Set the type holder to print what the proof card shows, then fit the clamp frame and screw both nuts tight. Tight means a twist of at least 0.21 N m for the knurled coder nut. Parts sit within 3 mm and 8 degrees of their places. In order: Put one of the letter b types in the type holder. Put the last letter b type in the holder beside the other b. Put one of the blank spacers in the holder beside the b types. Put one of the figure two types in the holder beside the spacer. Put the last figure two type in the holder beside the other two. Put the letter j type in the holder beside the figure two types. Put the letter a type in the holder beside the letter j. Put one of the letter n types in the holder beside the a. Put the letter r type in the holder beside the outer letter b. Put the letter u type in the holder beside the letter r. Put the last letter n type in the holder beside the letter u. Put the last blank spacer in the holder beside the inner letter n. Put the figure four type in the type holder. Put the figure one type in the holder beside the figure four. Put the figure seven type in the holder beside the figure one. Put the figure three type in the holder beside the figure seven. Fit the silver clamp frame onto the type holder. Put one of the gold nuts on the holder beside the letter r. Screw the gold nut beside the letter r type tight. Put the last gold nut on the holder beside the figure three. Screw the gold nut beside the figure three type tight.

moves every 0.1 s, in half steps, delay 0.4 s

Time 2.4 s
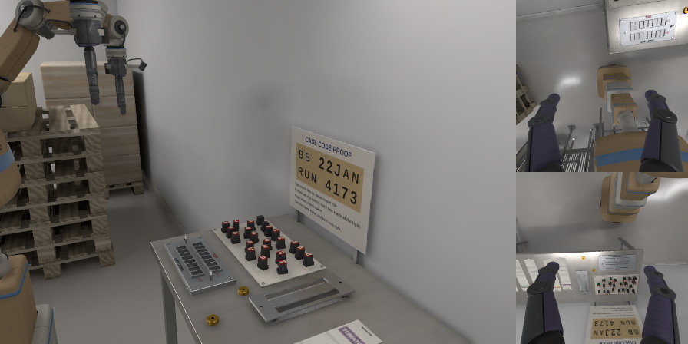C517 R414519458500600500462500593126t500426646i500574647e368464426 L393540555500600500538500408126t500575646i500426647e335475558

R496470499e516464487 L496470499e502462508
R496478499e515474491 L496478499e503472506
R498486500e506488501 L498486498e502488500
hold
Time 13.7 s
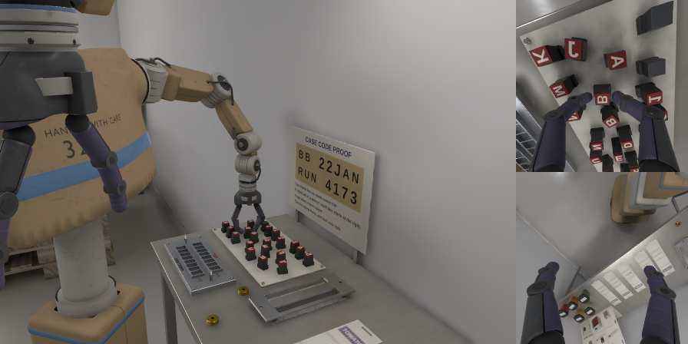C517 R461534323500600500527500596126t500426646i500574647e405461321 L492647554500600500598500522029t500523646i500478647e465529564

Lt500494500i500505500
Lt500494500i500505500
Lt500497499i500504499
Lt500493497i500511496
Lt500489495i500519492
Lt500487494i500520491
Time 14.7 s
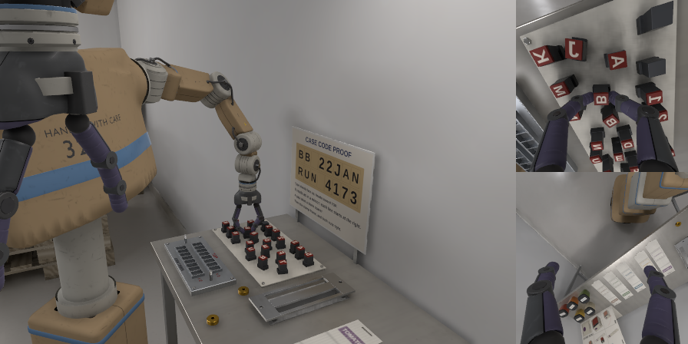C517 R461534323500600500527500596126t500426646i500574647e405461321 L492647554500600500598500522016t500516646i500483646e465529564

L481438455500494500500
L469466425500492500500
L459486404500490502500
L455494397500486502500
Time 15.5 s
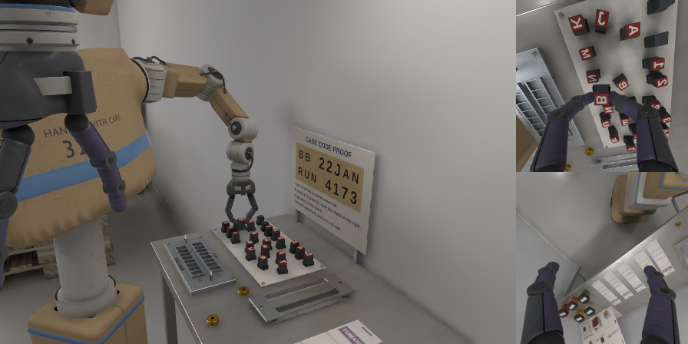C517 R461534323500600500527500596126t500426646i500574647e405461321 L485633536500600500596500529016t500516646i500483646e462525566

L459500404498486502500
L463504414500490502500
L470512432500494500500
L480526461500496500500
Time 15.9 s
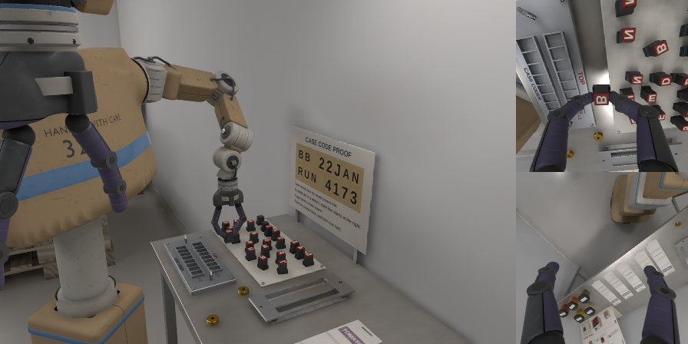C517 R461535323500600500527500596126t500426646i500574647e405461321 L477633514501600500592499539016t500516646i500483646e476531555

L490532482
L495526495498498500500
L498516502
hold
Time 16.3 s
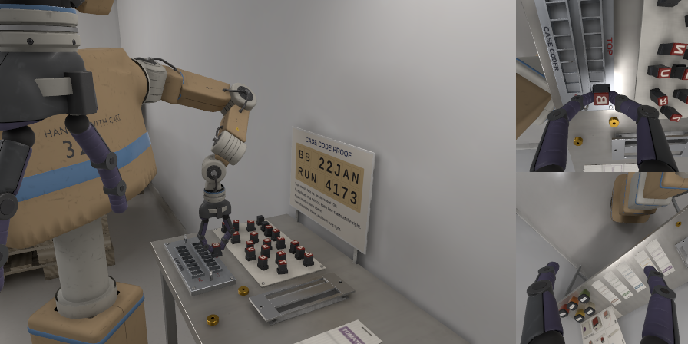C517 R461535323500600500527500596126t500426646i500574647e405461321 L470635497500600500590500545016t500516646i500483646e486539541

hold
hold
hold
hold
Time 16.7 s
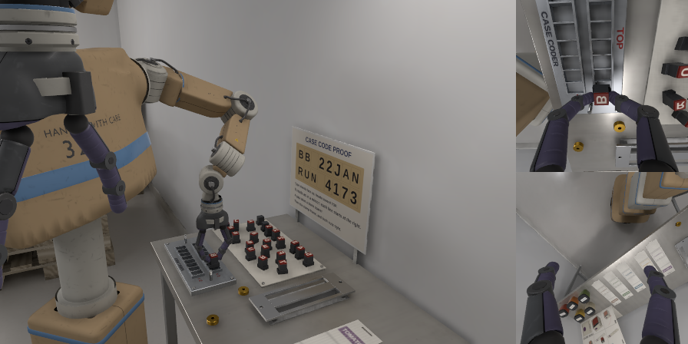C517 R461534323500600500527500596126t500426646i500574647e405461321 L469641496500600500589500546016t500516646i500483646e485542540

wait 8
L498500502
L501500504
L501502504
L500504502
L498506500502500500500
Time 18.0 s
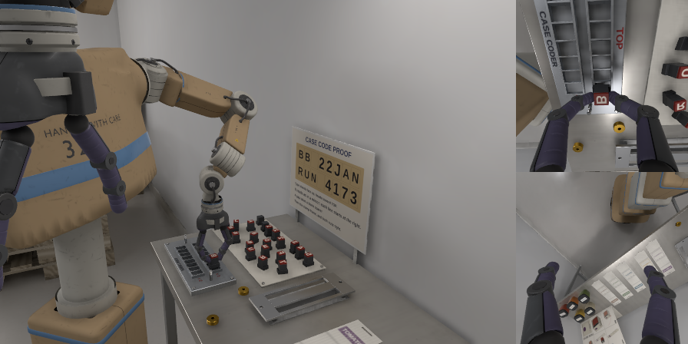C517 R461535323500600500527500596126t500426646i500574647e405461321 L470641496500600500589500546016t500516646i500483646e485541540

L498508500
L498508500
L498508500
L498506500
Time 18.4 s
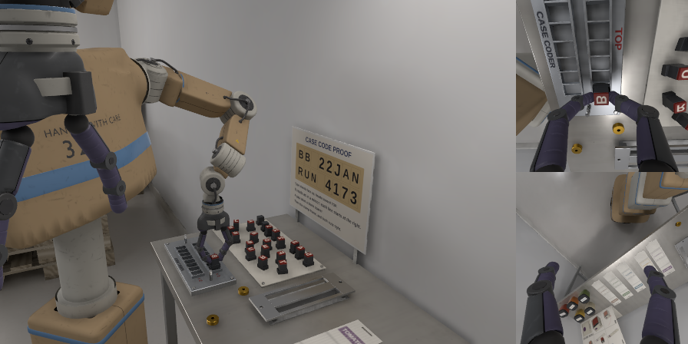C517 R461535323500600500527500596126t500426646i500574647e405461321 L470642497500600500589500546016t500516646i500483646e485542540

hold
hold
hold
Lt500493498i500510497
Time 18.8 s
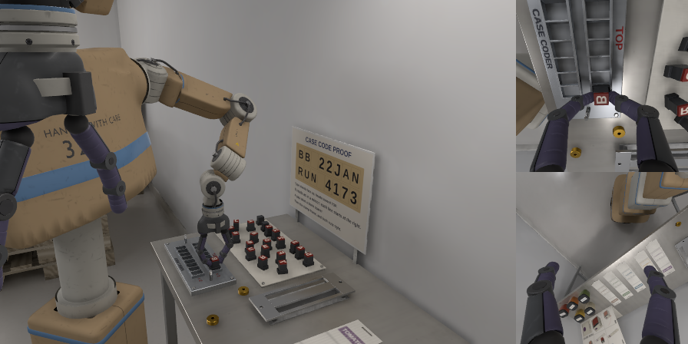C517 R461535323500600500527500596126t500426646i500574647e405461321 L470644496500600501589500546016t500516646i500483646e485543540

Lt500499500i500501500
Lt500502500i500498500
Lt500504500i500496500
Lt500506499i500495499
Li500495500
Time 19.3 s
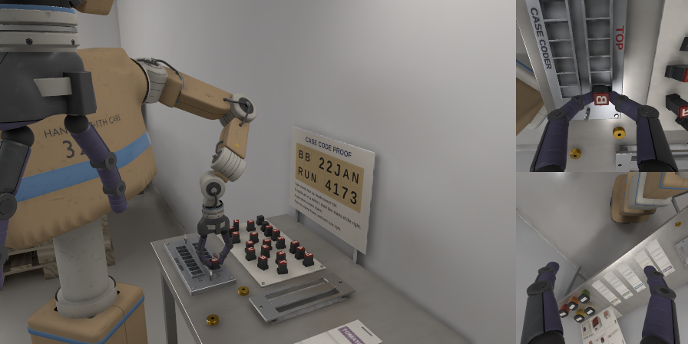C517 R461535323500600500527500596126t500426646i500574647e405461321 L470644496500600501589500546017t500516646i500483647e484543540

Lt500503500i500498500
hold
L498484500
L498460500
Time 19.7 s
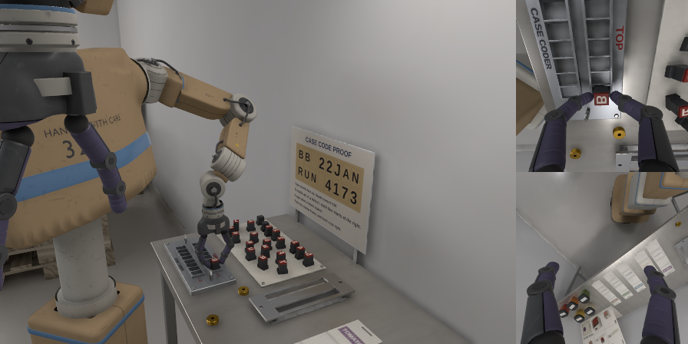C517 R461535323500600500527500596126t500426646i500574647e405461321 L470644496500600501589500546028t500523646i500477646e484543540

L507452517500496500500
L526466548500490500500
L541480572500486500500e462452569
L547492583500482500500
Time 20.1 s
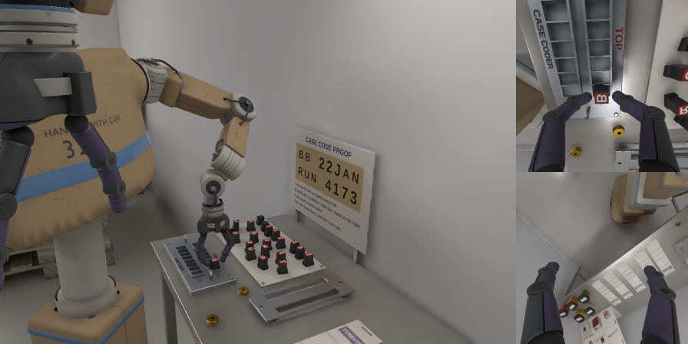C517 R461535323500600500527500596126t500426646i500574647e405461321 L470640496500600500589500546030t500524646i500477646e485541540

L550496588500478500500
L552496590500476500500
L550496588500474500500
L549498586500474498500
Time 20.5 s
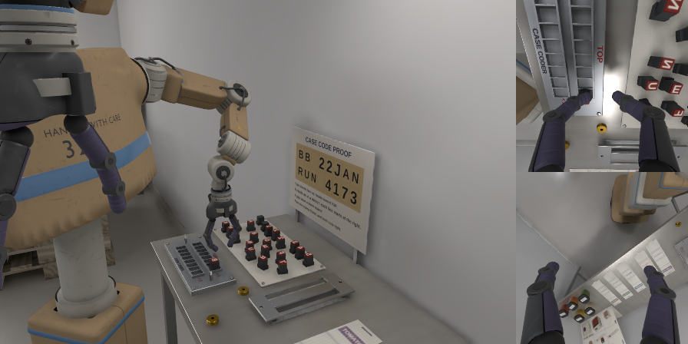C517 R461534323500600500527500596126t500426646i500574647e405461321 L476636507500600500585500553030t500524646i500477646e480534550

L544498581500478498500
L541500573500482498500
L534504559502488500500
L525512546502492500500
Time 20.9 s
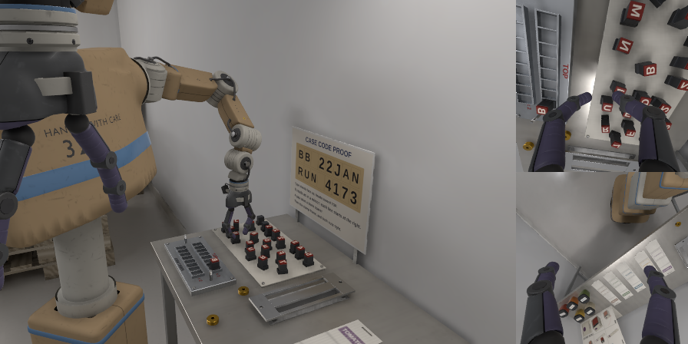C517 R461534323500600500527500596126t500426646i500574647e405461321 L489636529500600500572500569030t500524646i500477646e468527562

L514516528502494500500
L504516511
L500512500
L496504499500500498500
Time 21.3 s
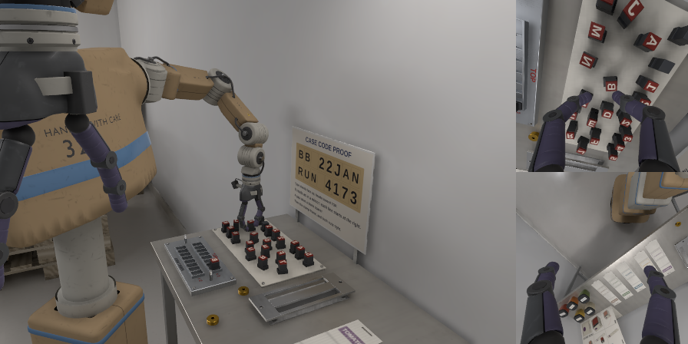C517 R461534323500600500527500596126t500426646i500574647e405461321 L497637543500600500565500576030t500524646i500477646e466527563

L496498499
hold
hold
hold
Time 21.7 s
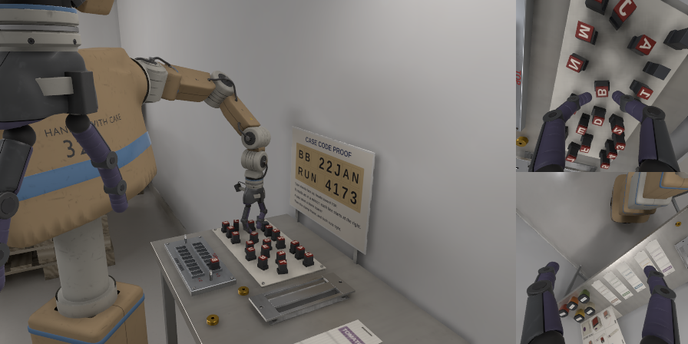C517 R461534323500600500527500596126t500426646i500574647e405461321 L498641544500600500564500577030t500524646i500477646e467528562

hold
L500496498
hold
L498496498
hold
L498496498
L498498498
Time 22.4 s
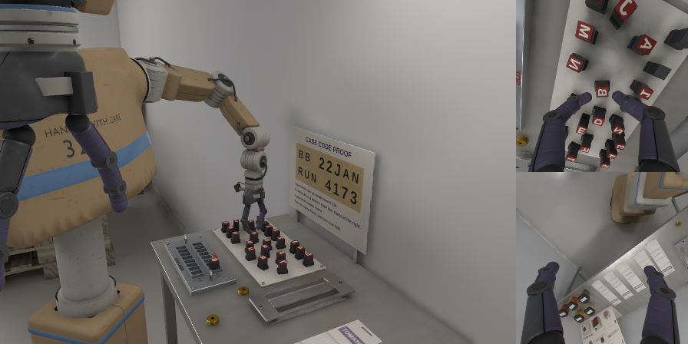C517 R461534323500600500527500596126t500426646i500574647e405461321 L498640544500600500564500577030t500524646i500477646e467528563

L498506498
L498516500500502500500
L498520500
L496520499
L498514498e514506489
L498508498
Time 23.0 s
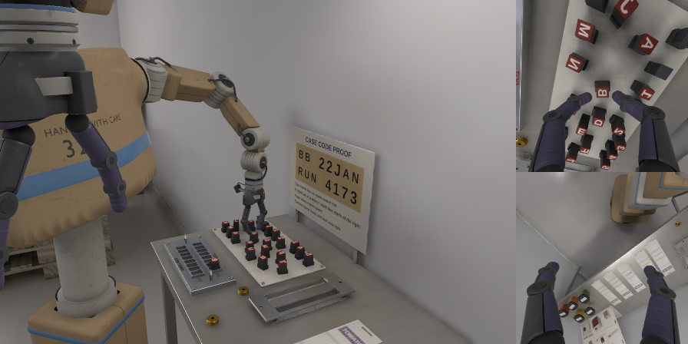C517 R461534323500600500527500596126t500426646i500574647e405461321 L498642544500600500564500577030t500524646i500477646e468529562

L498502500
hold
hold
hold
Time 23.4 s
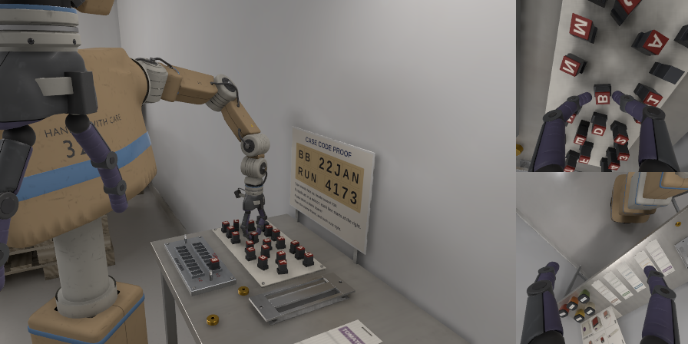C517 R461534323500600500527500596126t500426646i500574647e405461321 L498646544500600500564500576030t500524646i500477646e470531560

hold
Lt500495500i500505500
hold
Lt500495500
Lt500495500i500505500
Lt500495500
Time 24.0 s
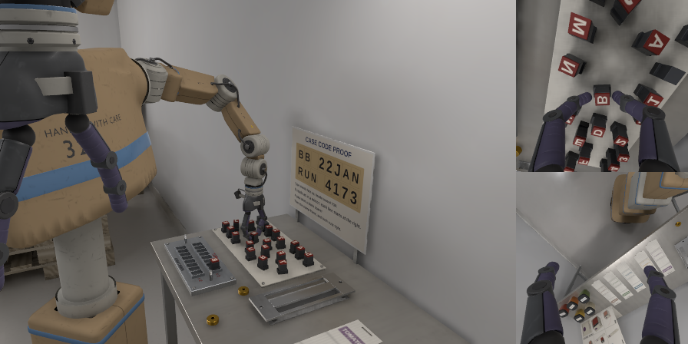C517 R461534323500600500527500596126t500426646i500574647e405461321 L498647544500600500564500576030t500523646i500477646e470531560

Lt500498499i500503499
Lt500493497i500511496
Lt500489495i500518493
L498494498t500487495i500519492
L498478498t500487495i500519492
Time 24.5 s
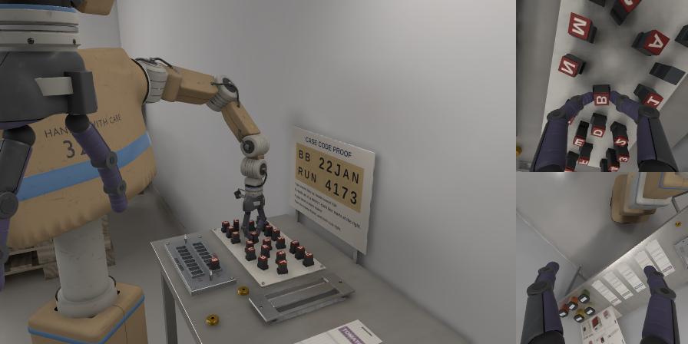C517 R461534323500600500527500596126t500426646i500574647e405461321 L498647544500600500564500576019t500517647i500482647e470531560

L497458496
L489440486500504500500
L476434472500508500500
L457454445500514500500
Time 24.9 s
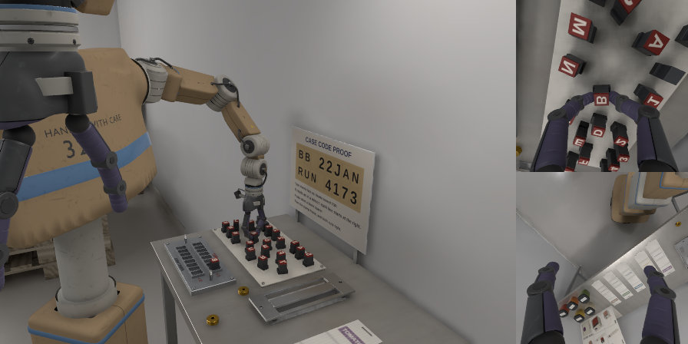C517 R461534323500600500527500596126t500426646i500574647e405461321 L498646544500600500564500576016t500516646i500483646e470531560

L441478420500520502500
L433492409500524502500
L433496409500526500500
L431498410500526500500e546520464
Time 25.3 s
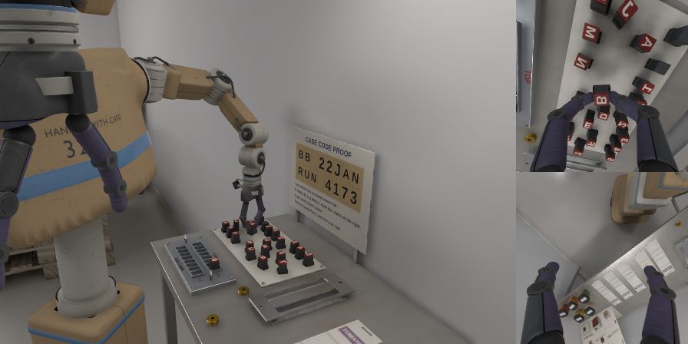C517 R461534323500600500527500596126t500426646i500574647e405461321 L494634540501600500567499574016t500516646i500483646e464525565

L432498411500526502500
L439500416498524502500
L445506427498518500500
L459520449498510500500
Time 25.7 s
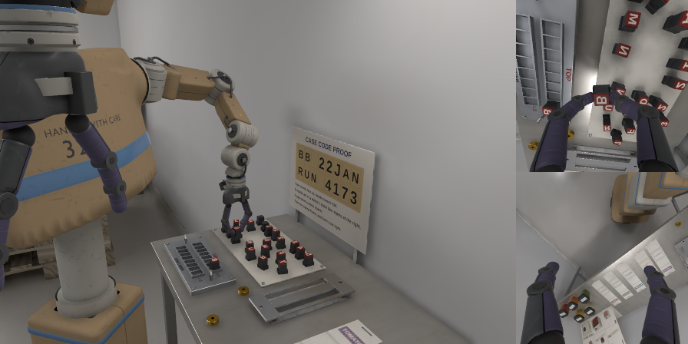C517 R461535323500600500527500596126t500426646i500574647e405461321 L481633521501600501580499560016t500516646i500483646e471529560

L477532474500506502500
L490530490
L496522499
L498510502
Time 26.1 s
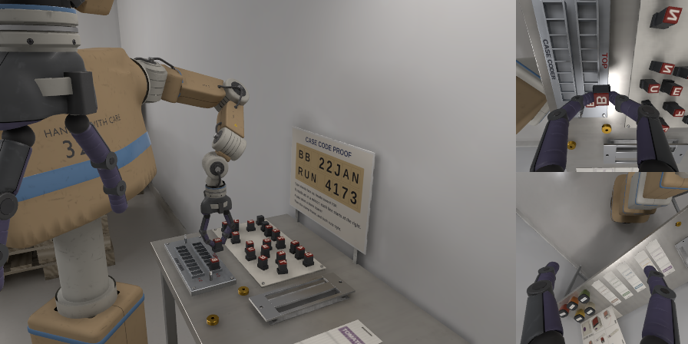C517 R461535323500600500527500596126t500426646i500574647e405461321 L469634503501600500588500547016t500516646i500483646e481537548

hold
hold
hold
L500498500
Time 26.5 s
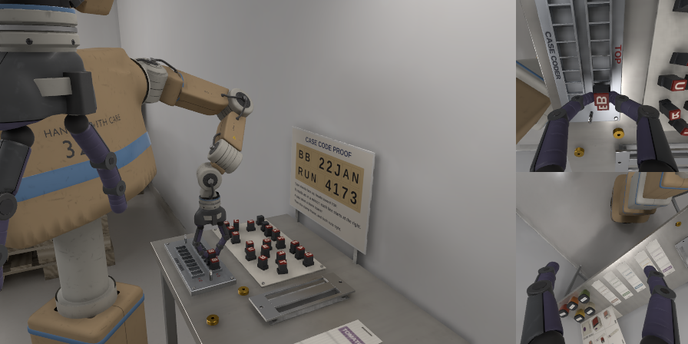C517 R461534323500600500527500596126t500426646i500574647e405461321 L467641501500600501589500545016t500516646i500483646e482540545

L500500500
L498504500
L498506500
L498506500
L498506500
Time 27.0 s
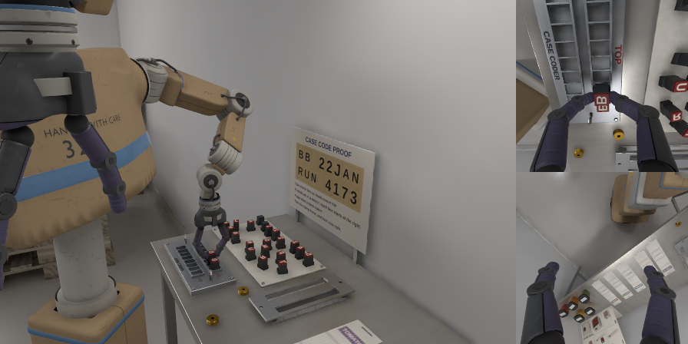C517 R461535323500600500527500596126t500426646i500574647e405461321 L467641501500600500589500545016t500516646i500483646e481540546

L498508500
L498506500
L498502500
hold
